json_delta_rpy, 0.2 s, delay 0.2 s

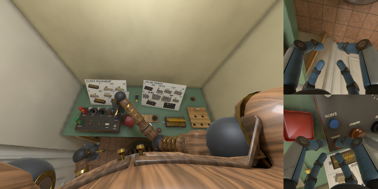R 507 128 131, 9 19 -98, 93 33 15, 40, tips 0 -30 178, 30 0 179, 0 30 179, -30 0 179. L 214 392 34, 15 16 -98, -72 -66 -22, 59, tips 0 40 179, 39 0 179, 0 -39 179, -39 0 179. Base. Camera 101 -11 990, 53 -10 -84, -19 -98 0

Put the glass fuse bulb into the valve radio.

{"right": {"position": {"x": 0.1, "y": 0.8, "z": -0.7}, "grip": 0.21}, "left": {"position": {"x": 0.3, "y": 0.7, "z": -0.4}, "grip": 0.31}}
